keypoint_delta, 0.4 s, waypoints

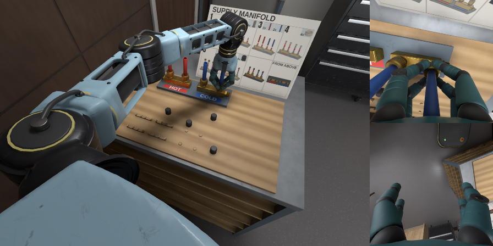R 503 203 -12, 0 100 0, -72 0 69, 112, tips 19 -66 131, 19 66 131, -19 66 131, -19 -66 131. L 142 477 555, 0 100 -1, 98 0 -21, 3, tips 20 9 129, 19 -10 130, -19 -9 130, -19 10 130. Base. Head 44 53. Camera 563, 0 80 60, 100 0 0

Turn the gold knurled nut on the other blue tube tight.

R500500500t500500500i500500500m500500500r500500500 L500499500493499496507499505t499496498i500511495m500508496r500491496 B500500500
